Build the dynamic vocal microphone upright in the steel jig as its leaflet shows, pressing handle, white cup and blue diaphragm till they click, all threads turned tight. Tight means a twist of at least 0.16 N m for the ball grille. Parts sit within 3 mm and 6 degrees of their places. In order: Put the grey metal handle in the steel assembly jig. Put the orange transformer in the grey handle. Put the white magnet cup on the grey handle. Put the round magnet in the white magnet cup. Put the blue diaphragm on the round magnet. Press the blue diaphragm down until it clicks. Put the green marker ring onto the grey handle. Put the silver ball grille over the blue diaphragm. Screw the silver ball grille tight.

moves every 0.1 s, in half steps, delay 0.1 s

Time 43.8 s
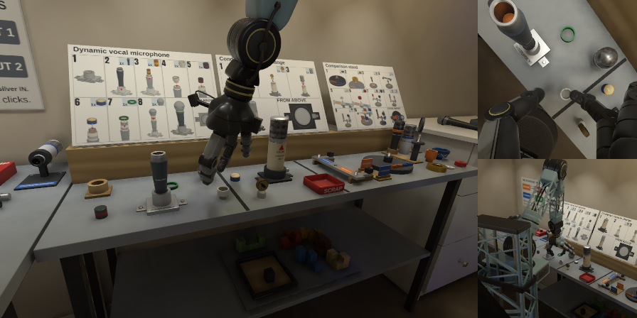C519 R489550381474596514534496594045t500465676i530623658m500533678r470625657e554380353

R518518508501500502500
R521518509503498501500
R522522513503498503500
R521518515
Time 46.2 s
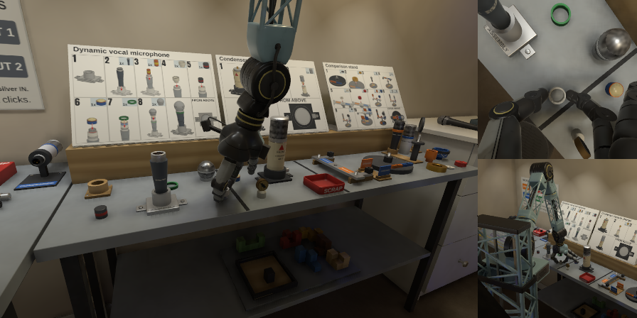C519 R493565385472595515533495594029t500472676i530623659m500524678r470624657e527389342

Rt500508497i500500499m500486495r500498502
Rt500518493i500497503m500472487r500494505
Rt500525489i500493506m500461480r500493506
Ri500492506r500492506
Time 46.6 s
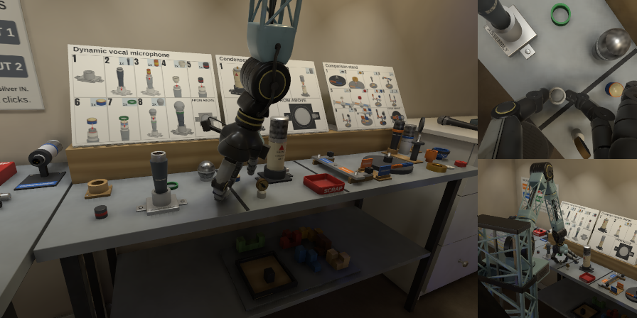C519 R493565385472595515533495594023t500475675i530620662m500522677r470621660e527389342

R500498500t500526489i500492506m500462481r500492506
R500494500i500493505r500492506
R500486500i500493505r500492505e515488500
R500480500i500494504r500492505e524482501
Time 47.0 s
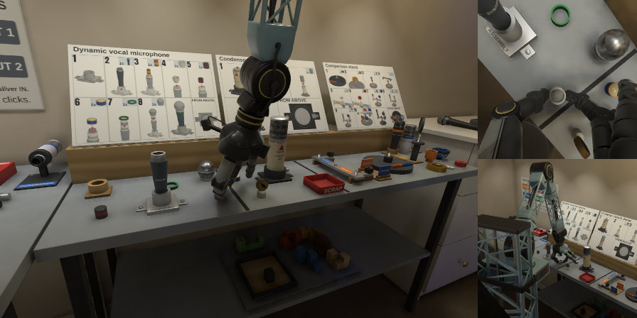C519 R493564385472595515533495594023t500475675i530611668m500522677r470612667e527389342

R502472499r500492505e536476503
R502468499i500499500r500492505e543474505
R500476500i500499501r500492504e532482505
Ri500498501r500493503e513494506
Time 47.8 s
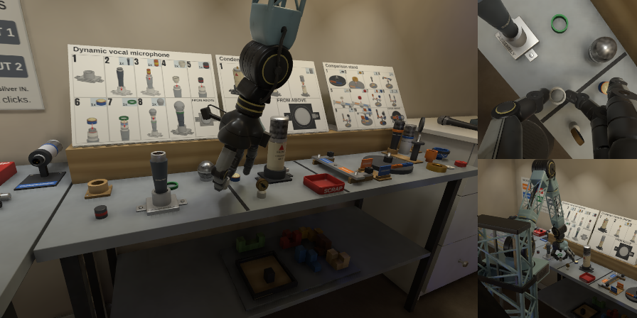C519 R493558385472595515533495594023t500475675i530601674m500522677r470595676e535383343

R497498499
R490486496500494500500
R482474492500490500500
R480470493500490500500e544482513
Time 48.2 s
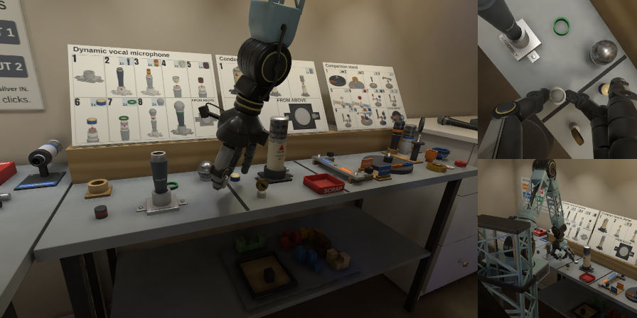C519 R492556385471595514530495595023t500475675i530602674m500522677r470595676e537383343

R483472494501490502500e523484497
R480476493501490502500e500486478
R483476494498490501500e484488465
R483476494498492501500e483488462
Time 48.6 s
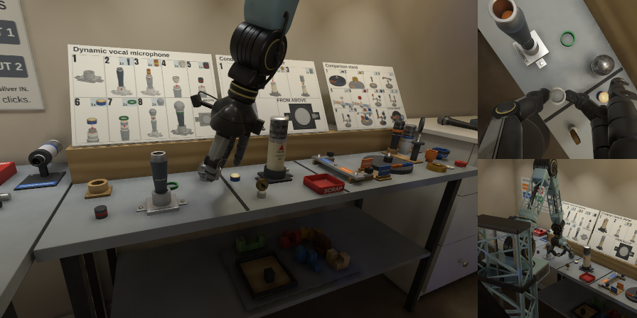C519 R488550383470595512523495597023t500475675i530602674m500522677r470595676e542379343

R475466491500488500500e488484458
R464450486500482500500e493478449
R454438482500476500500e491474439
R442434480500474500500e488478436
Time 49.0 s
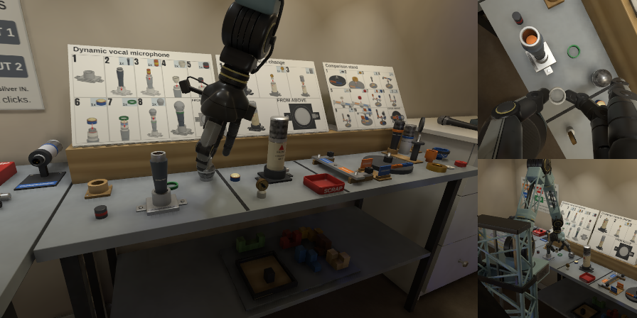C519 R482541381468595508513495599023t500475675i530603674m500522677r470595676e540376334

R435442478499474498500e482486445
R431458478499476498500e480496461
R435476478500478500500e476504477
R448490482500482500500
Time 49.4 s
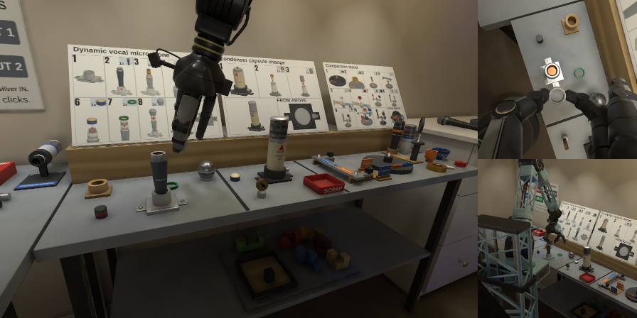C519 R468531376468595503495495600023t500476675i530603674m500522677r470595676e537372323

R463496489500488500500
R481498497
hold
hold
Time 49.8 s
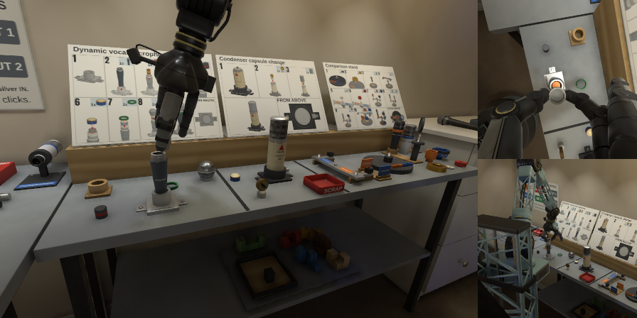C519 R462530374468595500487495599023t500476675i530603674m500522677r470595676e533374321

hold
R497500499
R493502498
R491504499501500502500
R491504499
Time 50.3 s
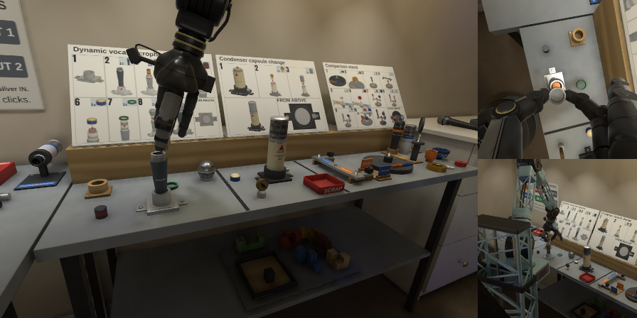C519 R461530374468595500488495599023t500476675i530603674m500522677r470595676e532374321

R491504499
R490504497
R493506498
R496506500
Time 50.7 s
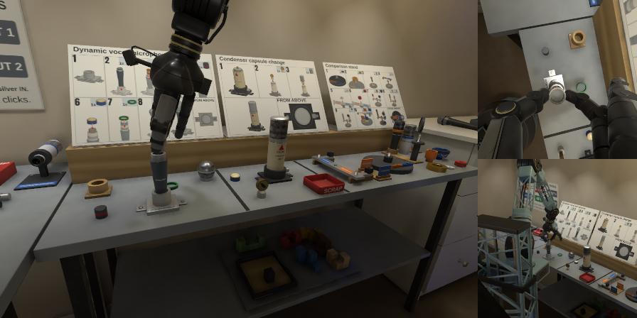C519 R459531374467595501488495599023t500476675i530603674m500522677r470595676e531375321

R497508499
R497510499
R500510500
R503510501
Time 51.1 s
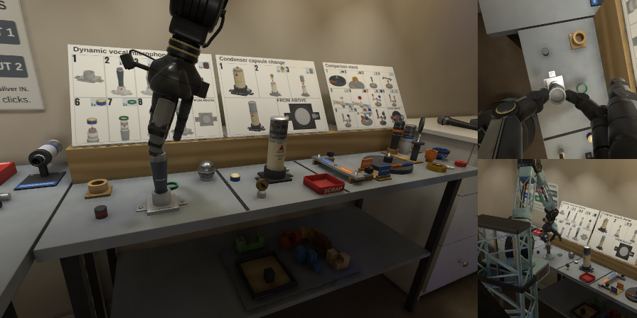C519 R458533373467595501488495599023t500476675i530603674m500522677r470595676e530376322

R502510499
R500508500
R500506500
R500508500
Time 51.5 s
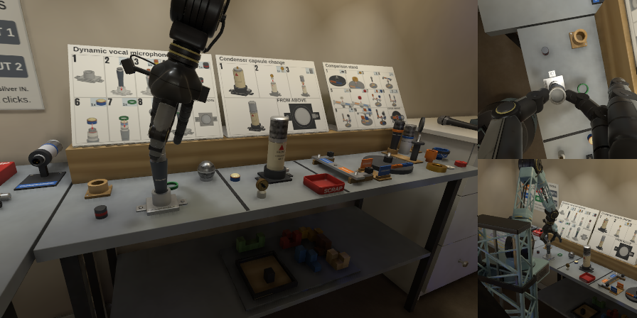C519 R458535373467595501488495599023t500476675i530603674m500522677r470595676e530377324

R500510500
R500512500
R500500500
hold
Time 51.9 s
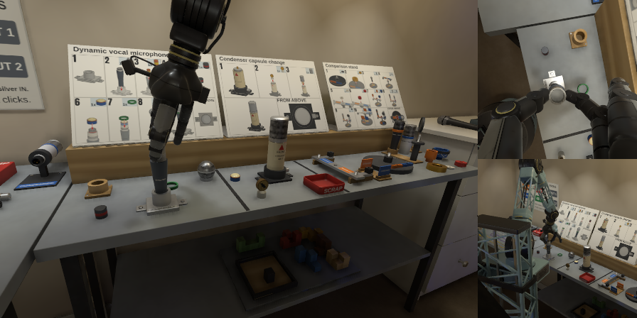C519 R458535374467594501488495599022t500476675i530603674m500522677r470595676e530377324

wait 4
R500498500
R500496500
R500496500
hold
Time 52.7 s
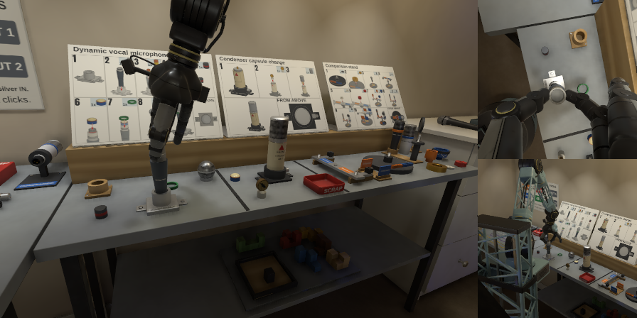C519 R458535374467595501488495599023t500476675i530603674m500522678r470595676e530377324

hold
R500498500t500513495i500503498m500479492
R500500500t500501500i500501500m500499500
Rt500499500m500501500
hold
Rt500500499
R500498500t500499500m500501500r500502499
R500480500t500495500i500503498m500505500r500505497
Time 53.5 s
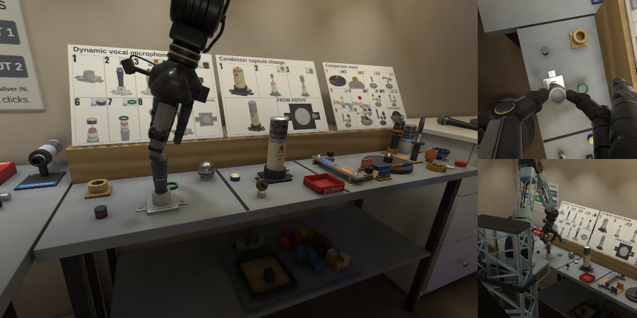C519 R458535374467595501488495599027t500473675i530603673m500524678r470595676e530377324

R497464497502496499500t500497500i500509494m500503500r500512494
R483468490508478499500t500495500i500511492m500505500r500515492
R469484482516460496500t500497500i500514490m500503500r500516490
R457500478521446494500i500512491m500502500r500514490
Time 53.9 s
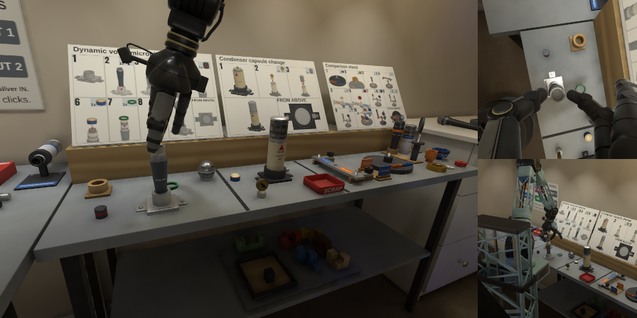C519 R457529373467594501481492598035t500470675i530610669m500528678r470606671e531375320

R454504477524442495500i500509492r500513490
R453508478524440495500i500505495
R453512478523440493500i500504497r500506495
R453516478523440493500
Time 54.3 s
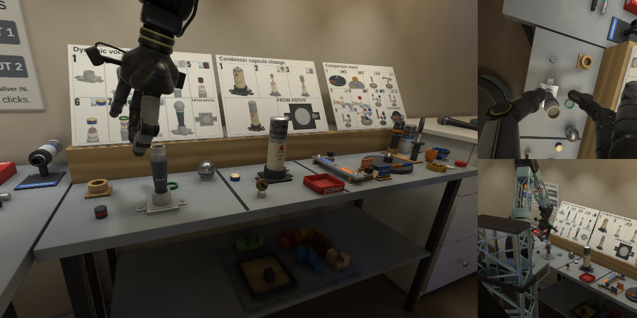C519 R448530368470595504444479580039t500468675i530620661m500530678r470622660e527377318

R455520479523440493500
R458524486522440491500
R458532486522440491500
R463538489520440492500
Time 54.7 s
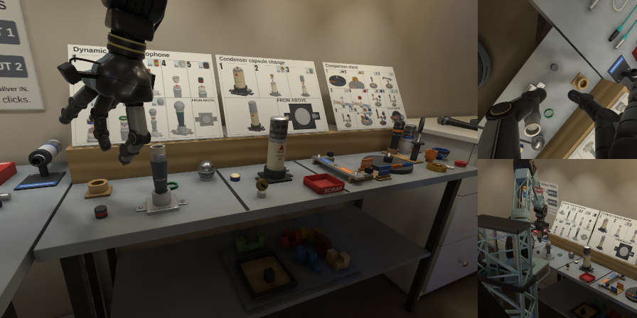C519 R438534364474596507414473544039t500468675i530624657m500530678r470624657e520381317

R470540495520440492500e464532501
R474544500520440490500e463534504
R476548499520440490500
R480550504520440490500
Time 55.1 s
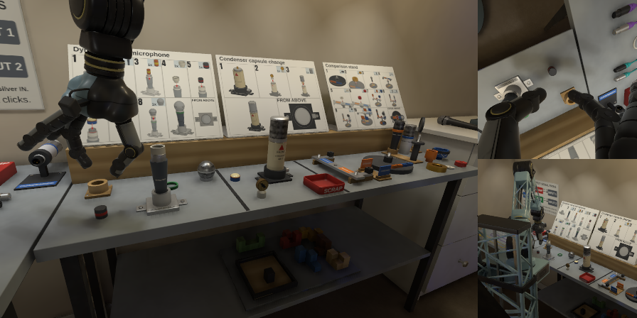C519 R431543363476597510403477498039t500468675i530625657m500530678r470624657e513388317

R483548507519440488500
R487546505517444489500
R489542504515450490500
R494532507512460493500
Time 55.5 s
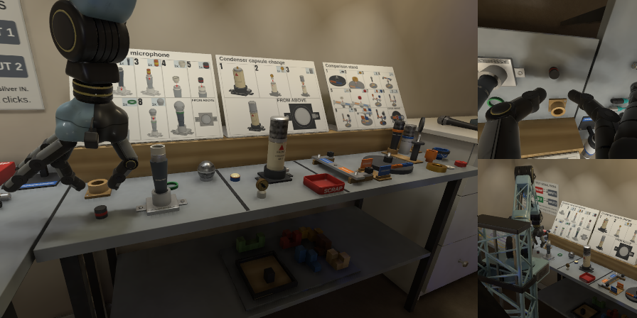C519 R427553364480597514412488454039t500468675i530625657m500530678r470624657e506396321

R495522504509472494500
R499512503504486499500
R500504500502496499500
hold
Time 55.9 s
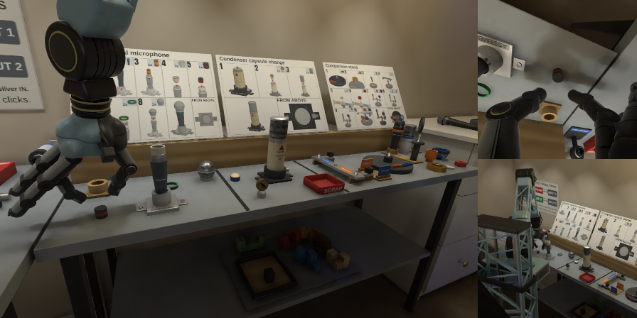C519 R426558365481597515424495435039t500468675i530625657m500530678r470624657e504400323

R499500498
Rt500501501m500498500
R503502497t500501500
R506504493t500505499i500497503m500491498r500497502
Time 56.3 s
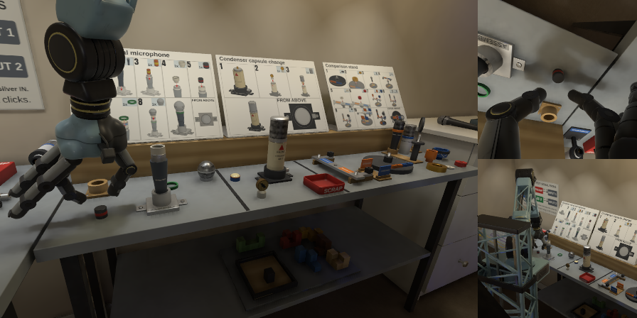C519 R426558365481597516424496435038t500468676i530625657m500530678r470624657e503400322

R505506491t500502500i500501500m500499500r500501499
R505506491t500504499i500499501m500494498r500499500
R505506491t500500501i500501499m500503501r500502498
R505506491
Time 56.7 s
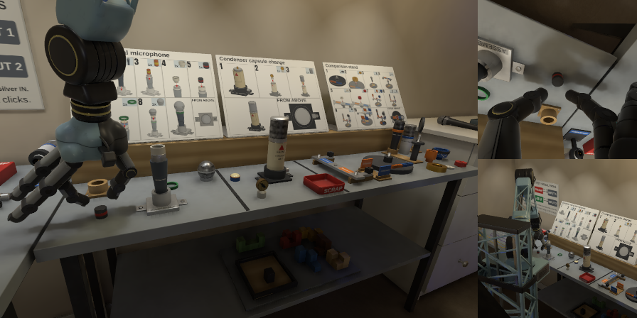C519 R427560363481597516424495435031t500471675i530624658m500525677r470623658e503400321

R506506493
R505506491
R505506491
R504508494
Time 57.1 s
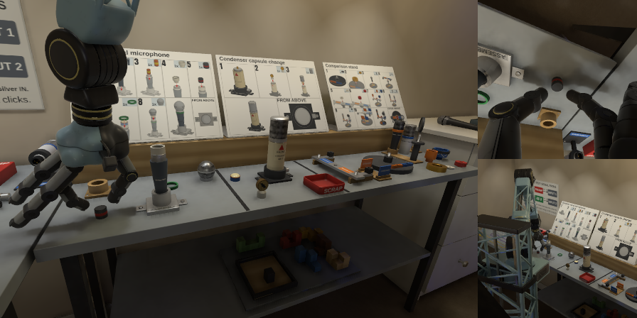C519 R428561361481597516424495435033t500470676i530623659m500527678r470624657e503400320

R503510497
R502510499
R502510499
R500510500
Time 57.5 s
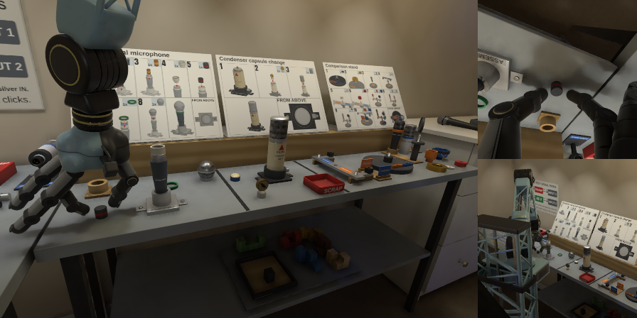C519 R429563360481597516424495435033t500470676i530623659m500527678r470624657e502401320

R500510500
R500508500
R502508499
R500506500
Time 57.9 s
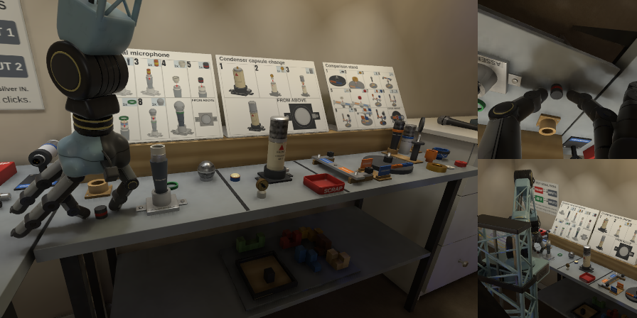C519 R429565360481597516424495435033t500470676i530623659m500527678r470624657e501403320

R500500500
hold
hold
hold
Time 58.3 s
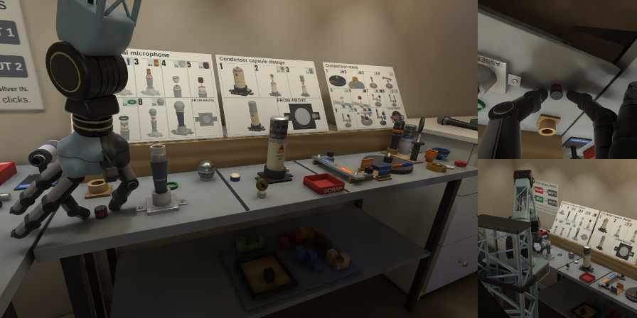C519 R429565360481597516424496435033t500471676i530623659m500527678r470624657e501403320

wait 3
R500498500t500502500m500498500
Rt500505500m500495500
Rt500506500m500495500
Rt500505500m500495500
Rt500505500m500495500
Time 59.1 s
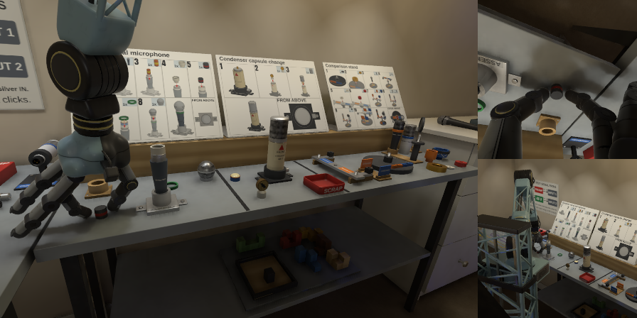C519 R429565360481597516424495435026t500474676i530623659m500524678r470624657e501402320

Rt500505500m500495500
Rt500501500m500495500
Rt500505498i500501499m500493497r500499501
Rt500510496i500497502m500485494r500496504
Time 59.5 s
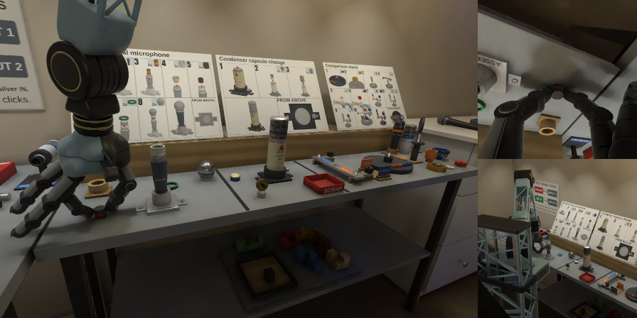C519 R429565360481597516424495435020t500477677i530623659m500520679r470624657e501402320

Rt500514494i500493506m500480491r500493506
Ri500492507r500492506
R502496499t500514495i500494505m500480492r500492506
R502492499i500494504r500492506
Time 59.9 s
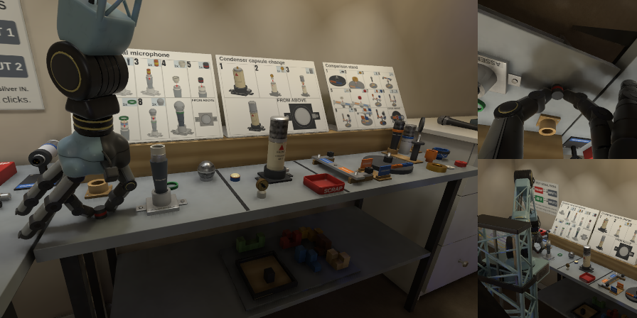C519 R429565360481597516424495435017t500479675i530614666m500519678r470617663e501403320

R500484500r500492505
R500478500i500497502r500492505
R500470500r500492505
R500468500r500492505
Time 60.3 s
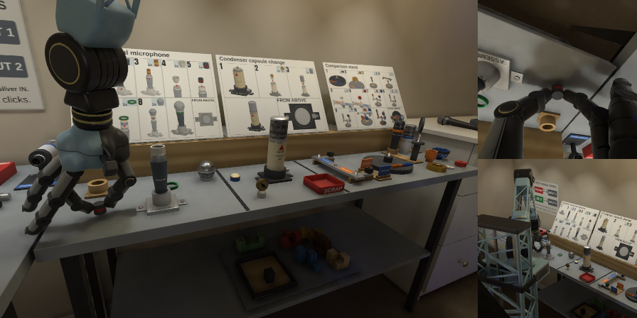C519 R429562360481597516424495435017t500479675i530605672m500519678r470607669e502401320

R501478502r500492505
Rr500491504
hold
hold
